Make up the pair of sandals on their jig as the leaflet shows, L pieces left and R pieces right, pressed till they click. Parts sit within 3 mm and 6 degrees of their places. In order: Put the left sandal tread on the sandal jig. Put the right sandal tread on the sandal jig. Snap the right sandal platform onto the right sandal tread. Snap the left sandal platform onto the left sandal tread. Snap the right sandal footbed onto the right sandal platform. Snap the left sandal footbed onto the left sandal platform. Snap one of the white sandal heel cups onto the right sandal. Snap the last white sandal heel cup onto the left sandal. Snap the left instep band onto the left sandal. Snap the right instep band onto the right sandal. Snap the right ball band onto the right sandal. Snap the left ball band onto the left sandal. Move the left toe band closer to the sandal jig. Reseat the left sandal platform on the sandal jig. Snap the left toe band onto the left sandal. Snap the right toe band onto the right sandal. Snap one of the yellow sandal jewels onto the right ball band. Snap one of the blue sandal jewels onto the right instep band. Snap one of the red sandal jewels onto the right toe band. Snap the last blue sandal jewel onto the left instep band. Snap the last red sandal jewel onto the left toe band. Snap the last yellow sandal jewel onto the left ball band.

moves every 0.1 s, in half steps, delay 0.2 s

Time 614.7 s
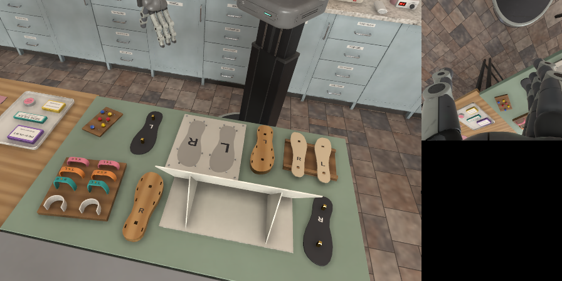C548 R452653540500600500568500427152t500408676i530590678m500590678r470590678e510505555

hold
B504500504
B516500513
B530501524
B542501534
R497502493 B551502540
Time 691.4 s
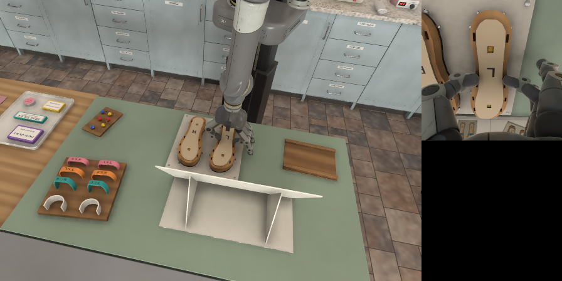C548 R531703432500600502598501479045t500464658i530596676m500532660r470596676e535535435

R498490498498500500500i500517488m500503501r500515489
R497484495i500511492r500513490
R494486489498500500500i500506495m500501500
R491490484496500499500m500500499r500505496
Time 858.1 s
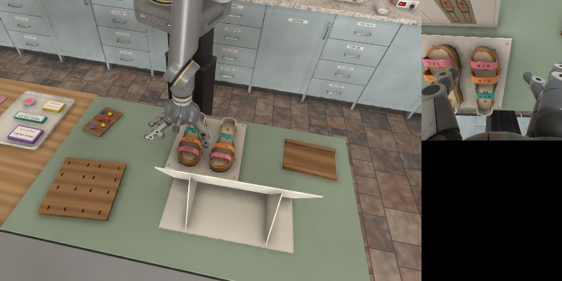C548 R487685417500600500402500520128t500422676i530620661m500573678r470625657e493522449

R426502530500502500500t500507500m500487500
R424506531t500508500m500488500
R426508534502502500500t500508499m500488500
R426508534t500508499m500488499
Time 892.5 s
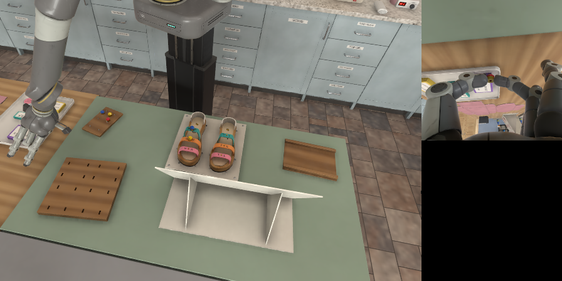C548 R356705427458590506471493405010t500480657i530601673m500514659r470602674e430556437

hold
Ri500506497r500502499
Ri500506497
hold
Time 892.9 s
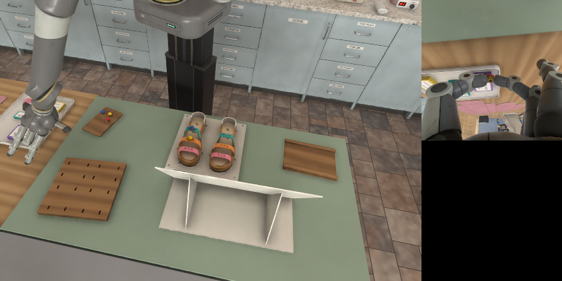C548 R356704427458590506471493405010t500480657i530596676m500514659r470602674e430555437

Ri500506497r500502499
Ri500506497r500502499
Ri500506497
Ri500505497r500502499
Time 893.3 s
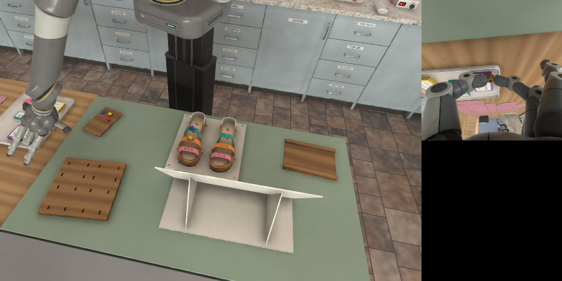C548 R356704427458590506471493405010t500480657i530603672m500514659r470603673e430555437

Ri500505497r500502499
hold
hold
R506484501500502498500
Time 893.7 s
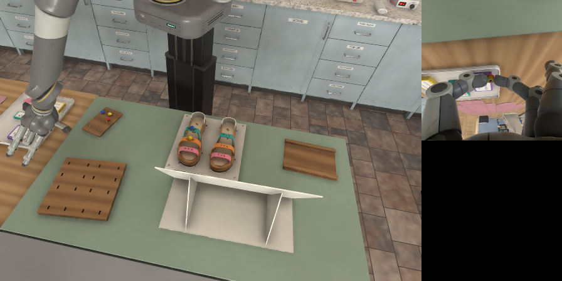C548 R356704427458590506471493405010t500480657i530610669m500514659r470605672e430555437

R516472503499504496500
R539474508496506489500
R563484513493508482500
R572492515490510478500
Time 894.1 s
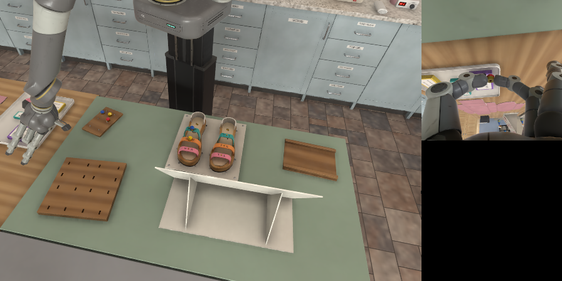C548 R359700427460591507468493405010t500480657i530611668m500514659r470606672e429548440

R578498516490512478500
R578500516490512478500
R580502517489512475500
R578502518489512475500
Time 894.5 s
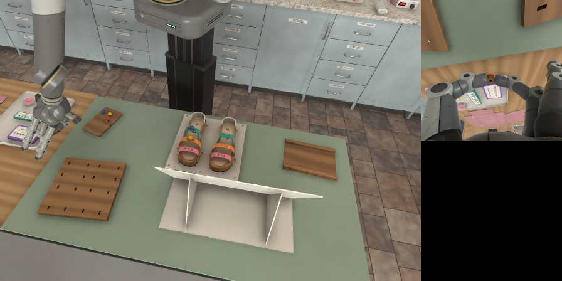C548 R376699430475597502460492409010t500480657i530611668m500514659r470606672e423539448

R576502518488512477500
R578504516488512477500
R580506517486512477500
R580506519486512477500
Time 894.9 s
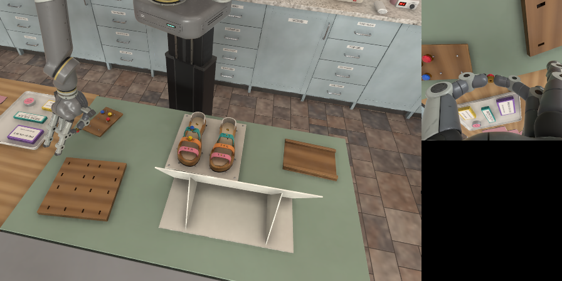C548 R393699434491599495450491414010t500480657i530611668m500514659r470606672e415535457

R578504518486512477500
R580504519484512478500
R580506519484512478500
R580510519484512478500
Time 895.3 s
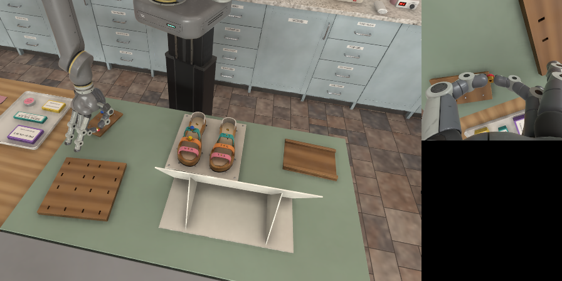C548 R409700437504599487443492419010t500480657i530611668m500514659r470606672e408534463

R578512518484512478500
R578512518484512480500e452544533
R574514517483512482500e456550528
R561518513487510485500e459552522
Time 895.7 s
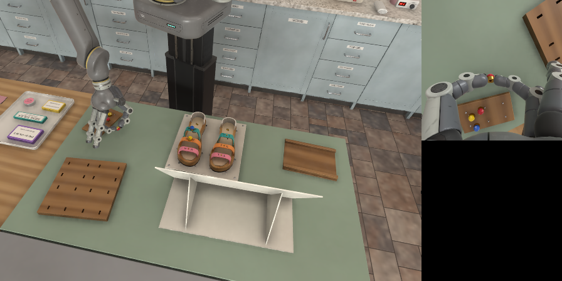C548 R429702441518595473433492426010t500480657i530611668m500514659r470606672e396542472

R537518510492506490500e470546516
R517512506e481526510
R508504502498500498500e493510505
R502500500498500498500e497502504
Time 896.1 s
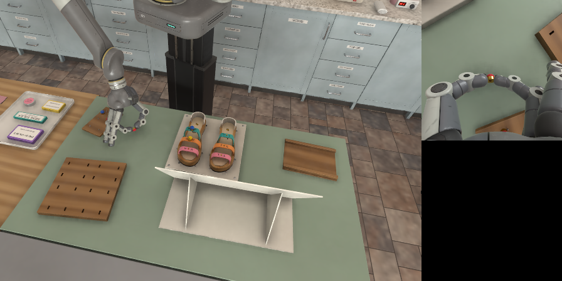C548 R440705443524590465428492431010t500480657i530611668m500514659r470606672e391549475

R500500500e497502504
Re497500504
hold
R500502500
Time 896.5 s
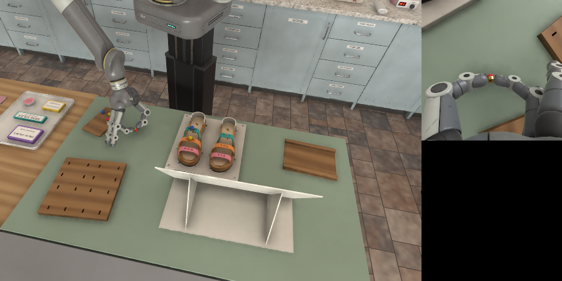C548 R441706443525590464428492431010t500480657i530611668m500514659r470606672e390551476

R500510500
R500520500
R500522500502500500500
R500518500
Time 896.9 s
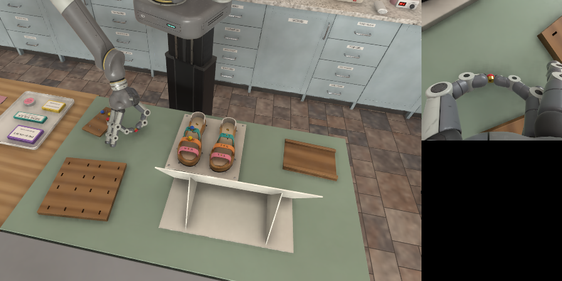C548 R441707443525590464428492431010t500480657i530611668m500514659r470606672e390553475

R500514500i500505496r500502499
R498512500r500502499
R498510500i500505496r500502499
Ri500505496r500502499
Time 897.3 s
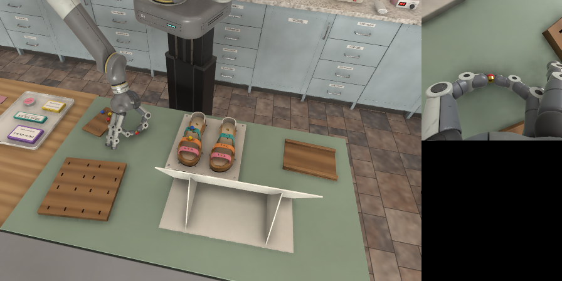C548 R441710443524590464428491431010t500480657i530613666m500514659r470610669e390556473

Ri500505496r500502499
Ri500505496r500502499
Rt500503498m500495498
Rt500501499i500499501m500498499r500499501
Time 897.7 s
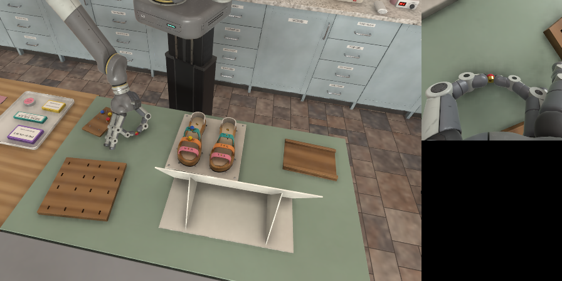C548 R441711443524590464428491431010t500480657i530619662m500514659r470614666e390556472

Rt500499500i500497503m500501500
Rt500498500m500502500
Rt500496500m500503500
Rt500495500i500499500m500504500
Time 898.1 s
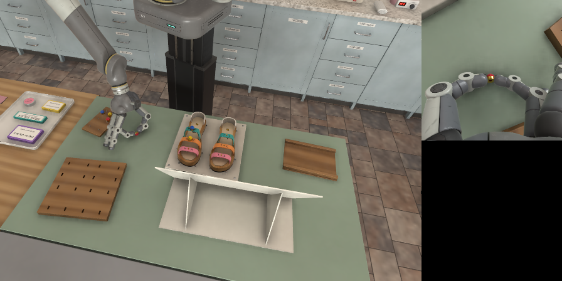C548 R441711443524590464428491431012t500479658i530619662m500515660r470615665e390556473

Rt500494500i500503497m500508500r500505496
Rt500496500i500505495m500507500
Rt500498500i500506495
Rr500508492
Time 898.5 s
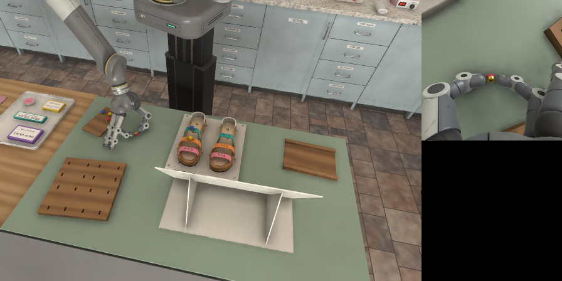C548 R441711443524590464428492431023t500474658i530619662m500521660r470617664e390556473

Ri500503498m500501500r500508493
Rr500506494
hold
Rr500502498
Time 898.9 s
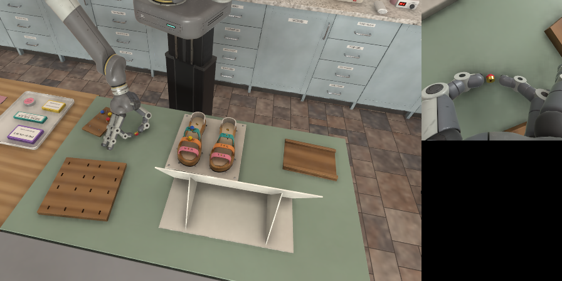C548 R441711443525590464428493431027t500473657i530624657m500524660r470622660e389557473

Rr500502498
hold
Rr500504496
R500498500
R500482500
R500464500502500502500
R500456500510498510500e550432465
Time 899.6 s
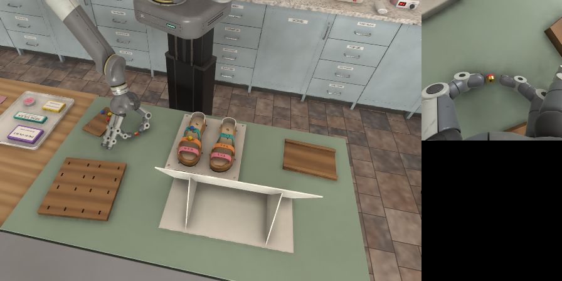C548 R441710443525590464428493431028t500473658i530625657m500524660r470622660e390555474

R502458498519498518500e590418431
R505474497522498523500e607432416
R505488497522496523500e613452415
R502494500522496523500e621464419
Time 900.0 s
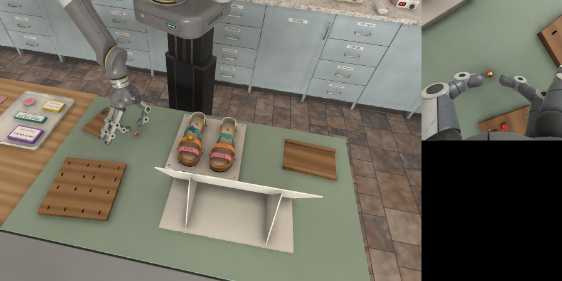C548 R441702443517595473429492430028t500473658i530625657m500524660r470622660e400543467

R500496498520498522500
R502498498520498521500e624482436
R502500498520498521500
R500502498518498520500e631498447
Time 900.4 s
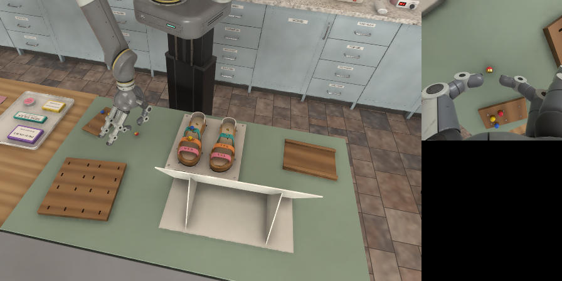C548 R441701444500599490432493427028t500473658i530625657m500524660r470622660e430534447

R502506498518496520500
R502516498518496520500e640526455
R501518496513498517500e617530467
R500512498506498509500e569520484
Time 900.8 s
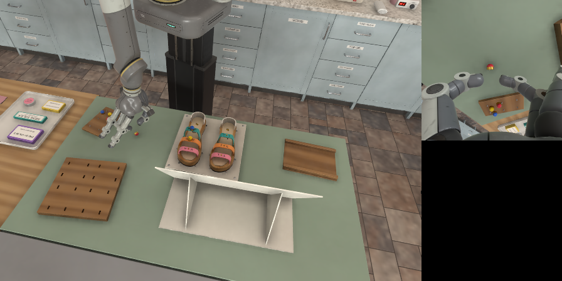C548 R441702444487599503435493424028t500473658i530625657m500524660r470622660e457535437

R500504500503498505500e530508494
R500500502
hold
R500500500500500500500
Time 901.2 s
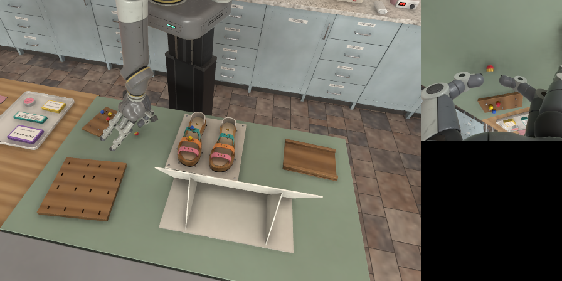C548 R441704443482598506435493424028t500473658i530625657m500524660r470622660e465538435

hold
hold
R500518500500502500500
R500536500500504500500
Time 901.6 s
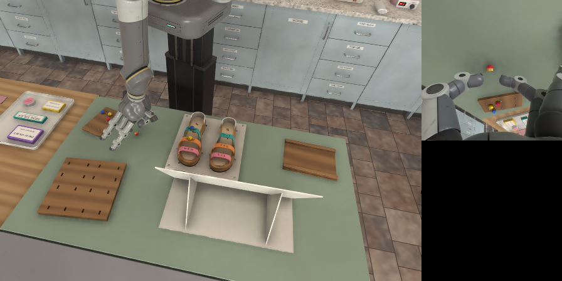C548 R441704443482598506435493424028t500473658i530625657m500524660r470622660e465538435

R500536500500504500500
R498526500
R500514502
hold
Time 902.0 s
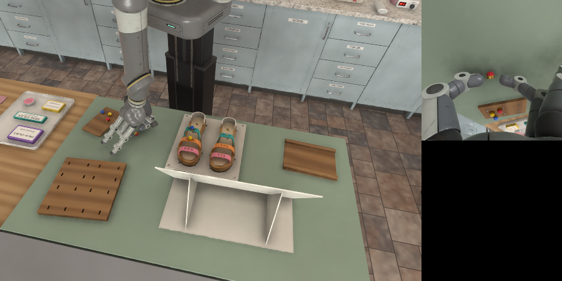C548 R441711443482598507434493425028t500473658i530625657m500524660r470622660e463545432

R500500500
hold
Rt500504500m500496500r500503497
Rt500505500m500495500
hold
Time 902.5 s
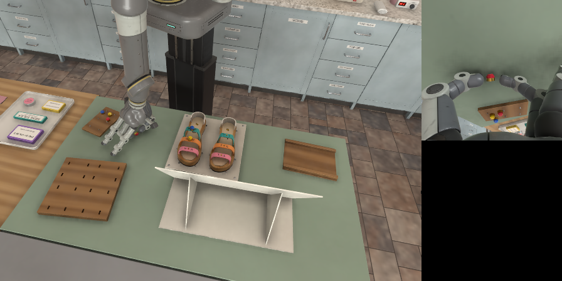C548 R441712443482598507434493425027t500474657i530625657m500524660r470622660e463546432

Rt500504500m500495500
Rm500495500
Rt500503500m500495500
Rt500503500m500495500
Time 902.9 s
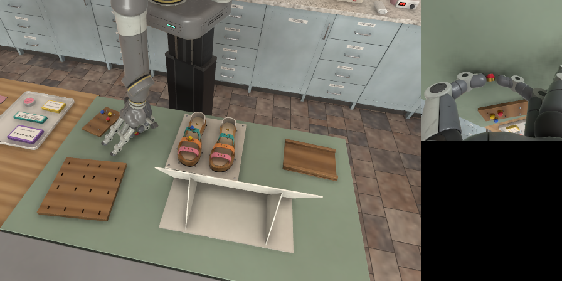C548 R441712443482598506434493425017t500478658i530625657m500518660r470621660e463546432

Rt500504500m500495500
Rt500499500m500499500
Rt500501499i500499501m500498499r500503497
R500500500t500502498i500496503m500495497r500500499
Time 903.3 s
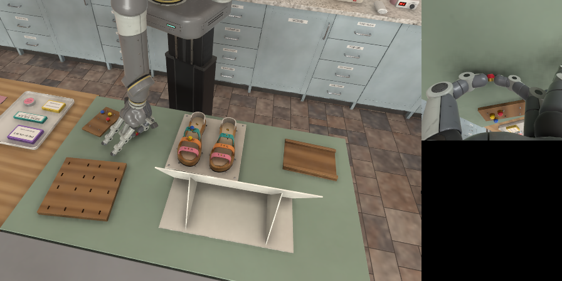C548 R441711443482598506434493425010t500480658i530625657m500514661r470621660e463545432

Rt500504498i500492507m500493496r500496504
Rt500504498i500492506r500493505
Rt500505498i500492506m500493497r500493505
Ri500492506r500492505
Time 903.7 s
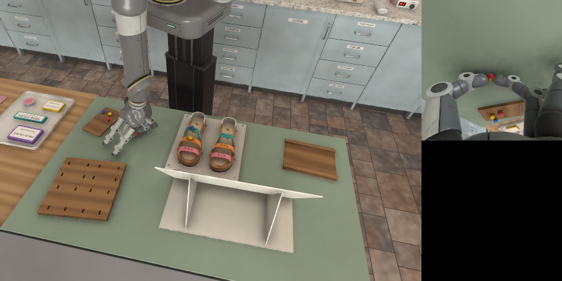C548 R441711443482598507434493425009t500480658i530618663m500513659r470616665e463545432

Ri500492505r500492505
Rt500505498i500492505r500492505
Ri500504497r500505496
Ri500505496r500505497
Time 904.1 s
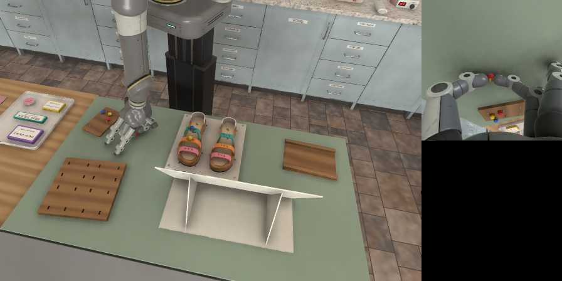C548 R441711443482598506434493425009t500481658i530609669m500513660r470606671e463545432

Ri500505496m500492496
Ri500505496r500505496
Ri500505496r500505496
Ri500505496r500505496
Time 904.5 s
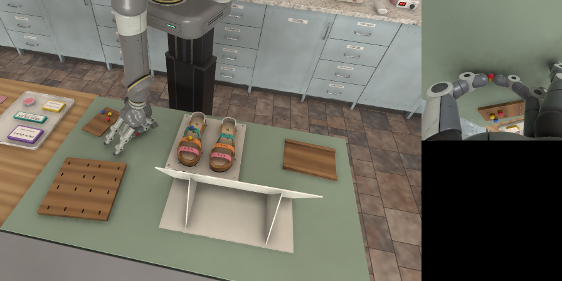C548 R441711443482598506434493425009t500481658i530614665m500513660r470612667e463545432

Ri500505496r500505496
hold
hold
hold
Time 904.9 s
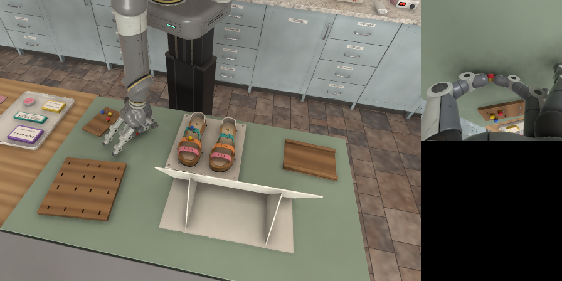C548 R441711443482598506434493425009t500481658i530620660m500513660r470618662e463545432

R500480500495500495500
R498462502492502490500
R495468503489502485500
R497486504485504483500e379480540
R496492501484504480500e376492548
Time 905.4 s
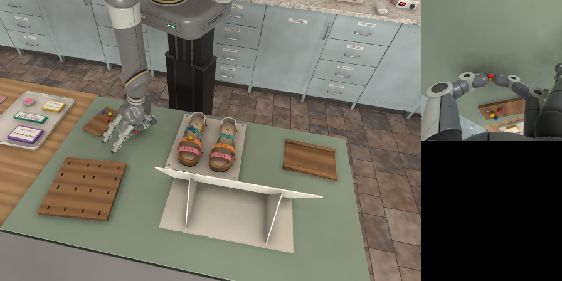C548 R441707443486599503433493426008t500481658i530621660m500513660r470618662e456540435

R496492501484504480500e376496556
R496490501484504480500e379502563
R496494501482502478500e377510571
R495498503480502478500
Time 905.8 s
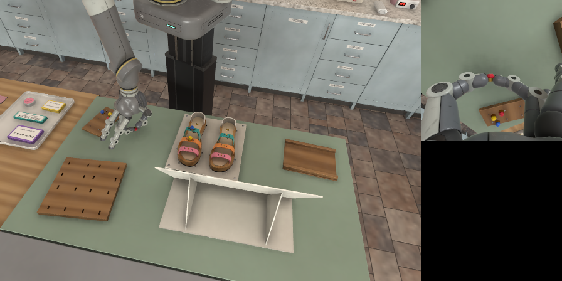C548 R440705444499600493430494429008t500481658i530621660m500513660r470618662e431537445

R495498503480504478500e381528592
R495498503479504475500e390534598
R497508504479504475500
R496518501477504475500e389570620
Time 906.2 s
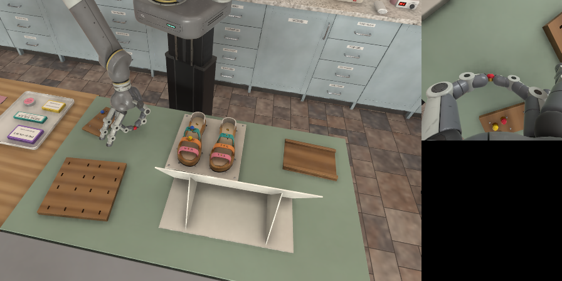C548 R440703444515596477428495431008t500481658i530621660m500513660r470618662e401542466

R496516501481504482500e421560598
hold
hold
hold
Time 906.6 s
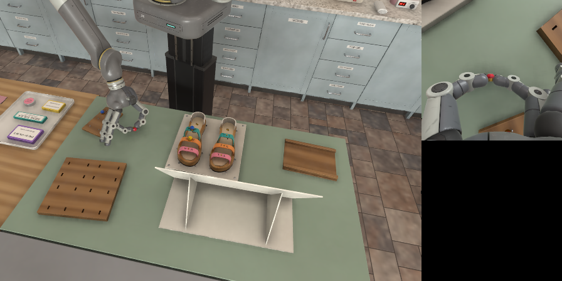C548 R439706444528589464426496433008t500481658i530621660m500513660r470618662e386553483

R500500500498500498500
hold
R500502502500500500500
R502512500505502503500
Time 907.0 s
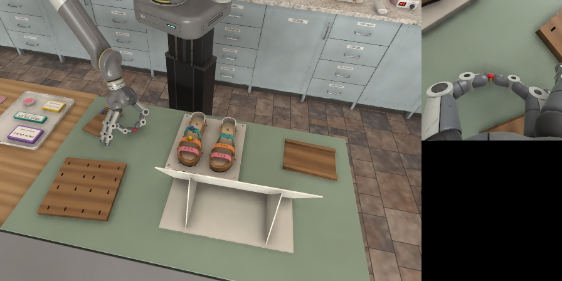C548 R439706444529588463425496433008t500481658i530621660m500513660r470618662e385553485

R500520500507502506500
R498520500507502506500
R498516500505502505500
R500514500
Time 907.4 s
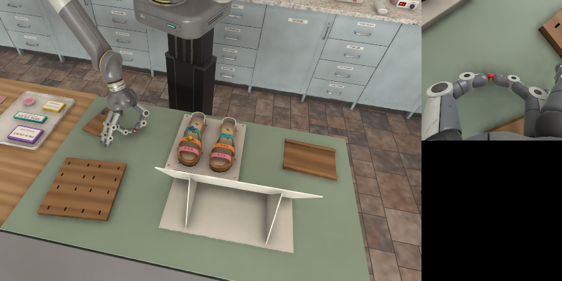C548 R439708444526590466425497434008t500481658i530621660m500513660r470618662e387554480

R500510500
Ri500502499r500503497
Rr500504497
Ri500502498
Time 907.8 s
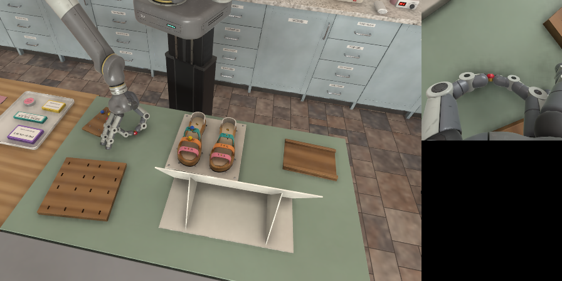C548 R439711444524591467425496435008t500481658i530621660m500513660r470620661e389555474

Ri500503497r500501500
R502500500t500503498i500502498m500494497r500499500
Rt500501499i500501500m500498499
Rt500499500i500498502m500501500
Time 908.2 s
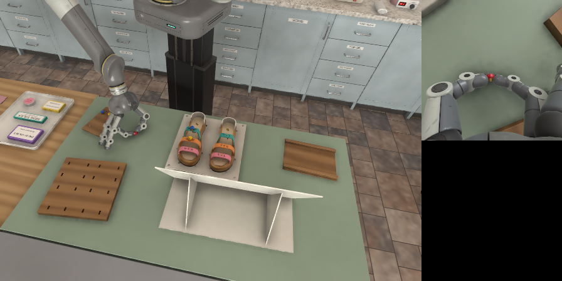C548 R439711444524591467424496435008t500481658i530624657m500513660r470624658e389556475

Rt500498500i500498502m500503500
Rt500496500m500504500r500499501
Rt500495500m500505500r500500501
Rt500493500i500501499m500510500r500499502
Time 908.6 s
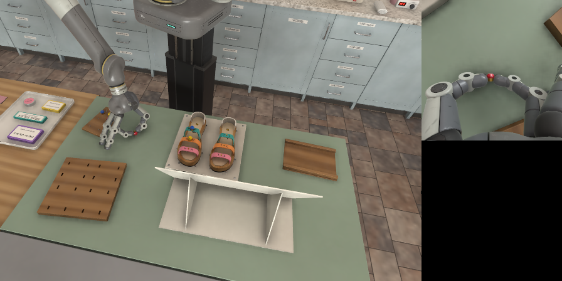C548 R439711444524591467425496435012t500479658i530623658m500514660r470623657e389556475

Rt500496500m500508500
Rr500501500
hold
Rr500501499
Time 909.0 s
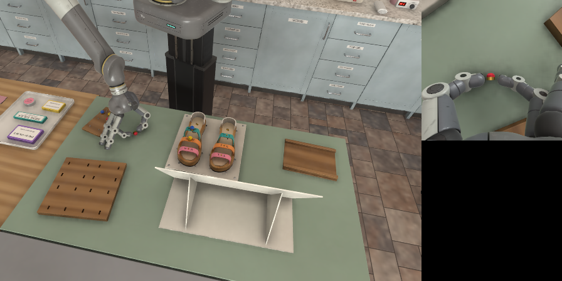C548 R439711444524591467424496435025t500474658i530624658m500522660r470623658e389556475

hold
Rr500498501
Rr500498501
Rr500498501
